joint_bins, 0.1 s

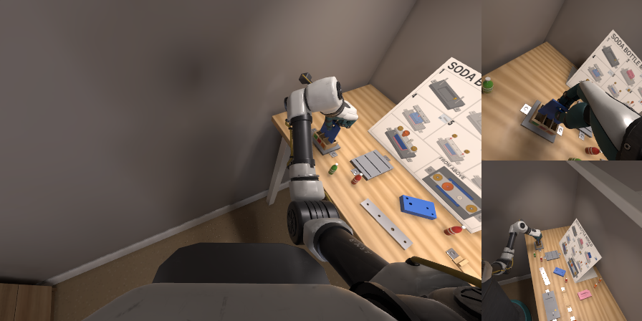R joints 31 -4 83 -41 -92 56, 551 -305 89, 4 -7 -100, 44 -90 8, 0, tips 15 41 124, 24 54 125, 7 53 125, -10 43 56, -22 42 51. Torso joints 425. Base. Camera 65 -2 615, 55 1 -84, 1 -100 0

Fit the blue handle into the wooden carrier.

127 128 127 128 129 129 0 128 128 128 128 128 128 128 128 128 128 128 128 128 128 128 128 128 128 128
